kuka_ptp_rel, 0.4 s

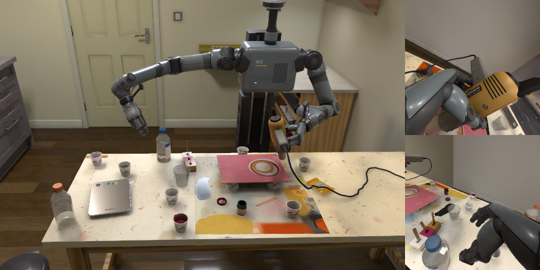R joints -31 76 35 74 120 -78 -35, 352 -643 975, -5 43 -90, 99 12 0, 70, tips 17 3 123, 27 90 124, 6 90 125, -13 40 66. L joints 9 30 -35 123 37 -36 84, 518 -43 1000, -2 -97 -24, -99 -2 17, 70, tips 17 0 124, 28 -99 126, 6 -74 124, -14 -42 57. Torso joints 677. Base. Camera 1731 -465 1683, -88 6 -48, 6 100 1

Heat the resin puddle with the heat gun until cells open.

R: PTP_REL {A1 -0.07, A2 -0.01, A3 0.05, A4 0.09, A5 -0.01, A6 0.03, A7 0.04}
R: GRIP(69.6)
L: PTP_REL {A1 -1.64, A2 -6.80, A3 -5.85, A4 -4.47, A5 2.83, A6 14.41, A7 -4.80}
L: GRIP(54.7)
